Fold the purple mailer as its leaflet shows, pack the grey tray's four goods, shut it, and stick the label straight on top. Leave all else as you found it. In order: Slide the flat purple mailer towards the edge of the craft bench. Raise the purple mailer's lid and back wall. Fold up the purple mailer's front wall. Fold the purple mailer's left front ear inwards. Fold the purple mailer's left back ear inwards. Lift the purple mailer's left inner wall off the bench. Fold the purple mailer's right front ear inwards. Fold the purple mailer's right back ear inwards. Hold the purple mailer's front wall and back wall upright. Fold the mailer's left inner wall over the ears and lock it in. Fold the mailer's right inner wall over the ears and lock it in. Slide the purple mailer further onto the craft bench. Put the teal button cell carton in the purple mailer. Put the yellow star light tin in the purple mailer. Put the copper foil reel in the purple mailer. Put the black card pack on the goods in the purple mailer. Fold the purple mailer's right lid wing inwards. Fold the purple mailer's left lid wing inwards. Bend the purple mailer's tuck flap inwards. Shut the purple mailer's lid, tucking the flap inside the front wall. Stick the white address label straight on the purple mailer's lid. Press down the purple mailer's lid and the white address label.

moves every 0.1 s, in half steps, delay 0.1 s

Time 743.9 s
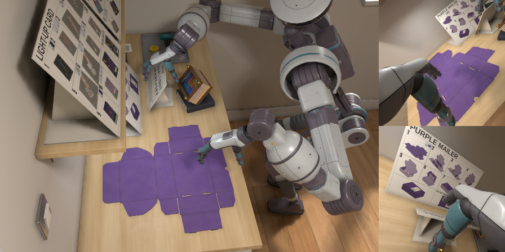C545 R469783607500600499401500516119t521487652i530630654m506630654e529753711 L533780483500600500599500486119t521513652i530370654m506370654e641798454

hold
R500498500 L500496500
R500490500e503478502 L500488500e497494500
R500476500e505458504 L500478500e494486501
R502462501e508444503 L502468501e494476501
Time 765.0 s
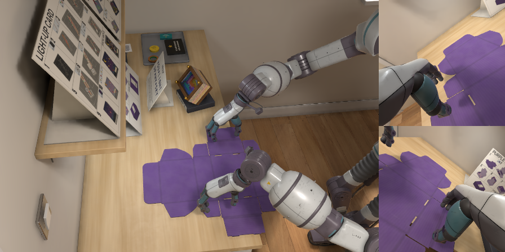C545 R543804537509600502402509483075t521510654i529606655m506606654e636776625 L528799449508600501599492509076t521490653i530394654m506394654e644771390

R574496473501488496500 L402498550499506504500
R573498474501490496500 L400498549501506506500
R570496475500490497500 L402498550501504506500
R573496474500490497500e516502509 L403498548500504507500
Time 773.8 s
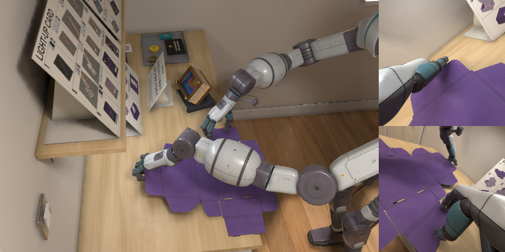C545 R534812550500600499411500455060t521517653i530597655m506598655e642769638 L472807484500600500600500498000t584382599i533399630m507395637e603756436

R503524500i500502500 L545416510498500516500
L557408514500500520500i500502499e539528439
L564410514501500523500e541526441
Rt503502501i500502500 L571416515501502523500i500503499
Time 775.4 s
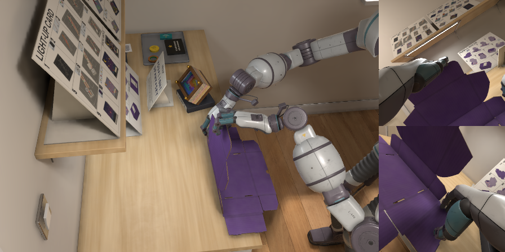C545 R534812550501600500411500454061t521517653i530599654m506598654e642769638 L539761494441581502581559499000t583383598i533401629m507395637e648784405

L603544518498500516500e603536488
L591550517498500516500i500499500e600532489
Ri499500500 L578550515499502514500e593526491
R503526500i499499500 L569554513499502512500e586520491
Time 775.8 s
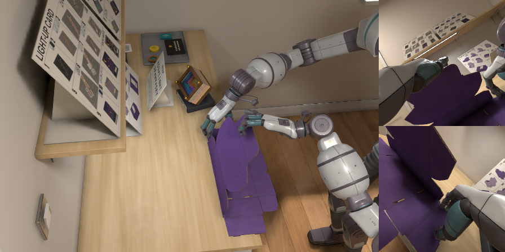C545 R534812550500600500411500454061t521517653i530600654m506598654e642768638 L560767498431572501572569499000t583383598i534400629m507395637e668791402

L562556513500500510500e581514495
L558558512499500509500i499500501e576510494
Rm500501501 L556562511500500507500e572506493
Ri500499501 L552566511500500507500e566504494
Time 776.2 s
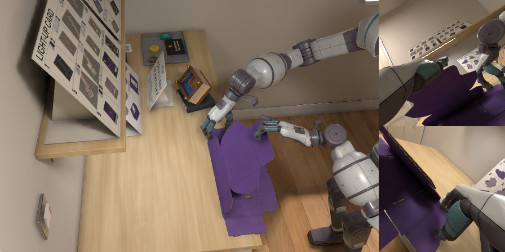C545 R534812550500600500411500454061t521517653i530599654m506598654e642768638 L574777500425566502566575499000t583383598i533399630m507395637e685794400

Rt505503501i500498501 L547568510500500507500i500501500e562502496
Rt505503500 L539562508499500504500e551502498
R503526500501502498500 L531554508500500503500e540500497
Ri500498500 L519536504499500502500
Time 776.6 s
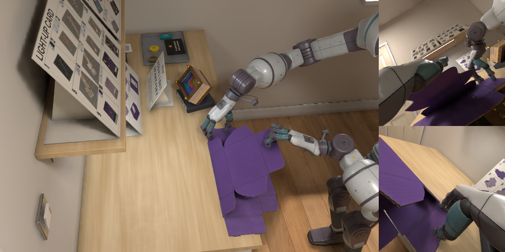C545 R534812550500600500411500454061t521517653i530599655m506598655e642768638 L584789502422562502562578499000t583383598i533399630m507395637e698795399

L509520501i501501499
Ri500498499m500502500 L490496500
L471470496501500496500
L450442493500500493500i500501499
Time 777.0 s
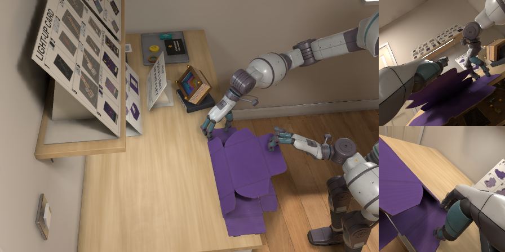C545 R534812550500600500411500454061t522517653i530599655m506598655e642768638 L587793502421562501562579499000t583383598i533399630m507395637e701795399

R503526500t504503501 L435424490500500490500e426500506
L422416488498500489500e405494505
L413418486499500487500i500501500e394490509
Rt503503500 L408424487501500486500i499500501e389484513
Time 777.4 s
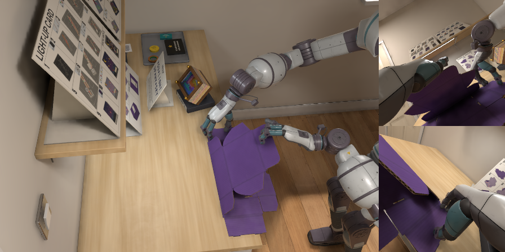C545 R534812551501600500411501454060t522518653i530599654m506599654e641768638 L575779500425566501566575499000t583383598i533400629m507395637e687794400

Rt503503500i500498500 L402434485500500483500e385478512
L395440485500500483500e383470514
Ri500497500 L391448483500500480500e389464513
L387458482500500480500e393460514
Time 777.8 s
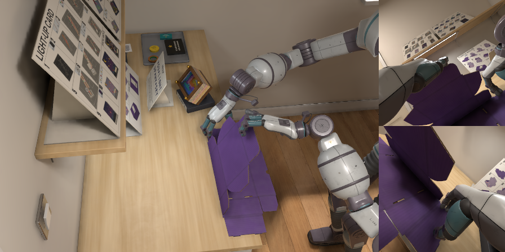C545 R534812550501600500411501455060t522518653i530599654m506599654e641769638 L556766497433574501574567499000t583383598i533400630m507395637e664790403

L384468482501500481500e401456514
Rm499501501 L386470484500500483500i501500500e408454514
Ri500497501 L390460484499500484500e409450516
L418446477501500486500e422450508
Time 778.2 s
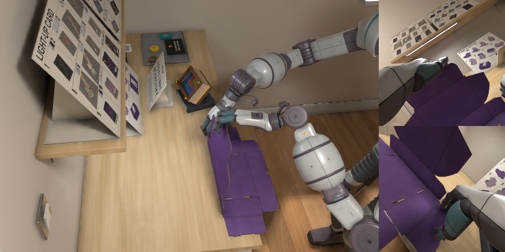C545 R534812550501600500411501455060t522518653i530598654m506598654e641768638 L534758494444583501583556498000t583383598i533400630m507395637e643781406

Rt502503500 L459436468501500488500e444454492
L508446451501498488500e480466470
L552474439499498487500
Rm500502500 L578498433499500487500
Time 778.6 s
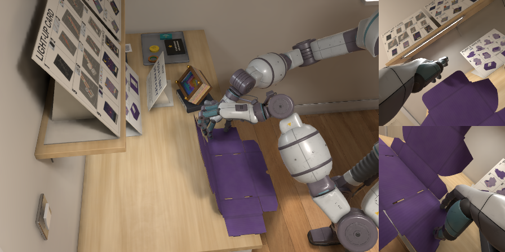C545 R534812551500600500411500455060t522517653i530598655m505598655e642769638 L525747488452588501588548498000t583383598i534400630m507395637e631772405

Ri500498499 L584506432499500487500
R503526500 L572508441499500487500
Rm500501500 L553506457500500490500
L530506475500498493500
